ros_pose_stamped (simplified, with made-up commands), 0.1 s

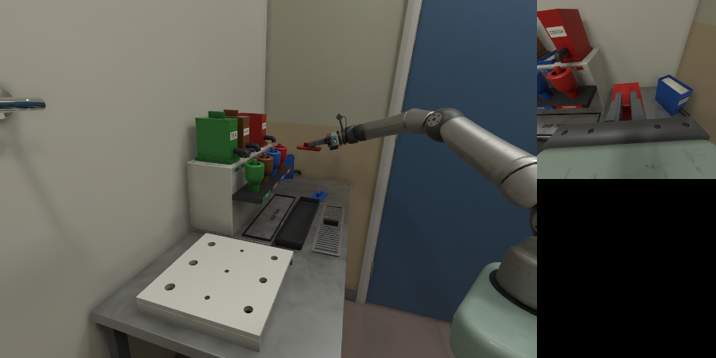R 840 -201 228, 77 56 -30, 59 -81 -1, 13. Base. Camera 80 697 437, 72 -62 -31, -64 -77 3
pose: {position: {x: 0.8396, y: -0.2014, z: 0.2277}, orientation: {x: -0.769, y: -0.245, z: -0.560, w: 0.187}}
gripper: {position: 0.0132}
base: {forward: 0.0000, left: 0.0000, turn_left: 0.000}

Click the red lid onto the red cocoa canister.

pose: {position: {x: 0.8515, y: -0.1669, z: 0.2662}, orientation: {x: -0.766, y: -0.244, z: -0.565, w: 0.187}}
gripper: {position: 0.0000}
